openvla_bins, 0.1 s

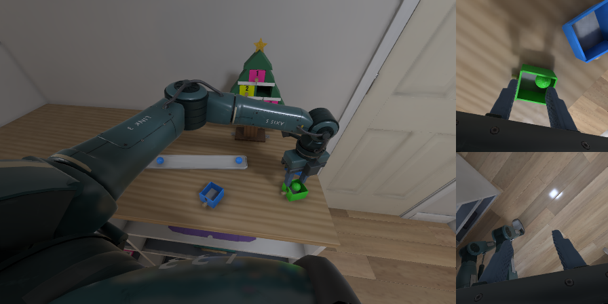R 474 318 201, 0 74 68, 76 44 -48, 60. L 212 89 527, 0 73 69, 97 -16 17, 43. Base. Head 26 43. Camera 488, 0 -73 -68

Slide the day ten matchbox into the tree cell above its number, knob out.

128 128 128 128 128 128 139 127 131 131 128 128 128 99 128 128 128 128 128
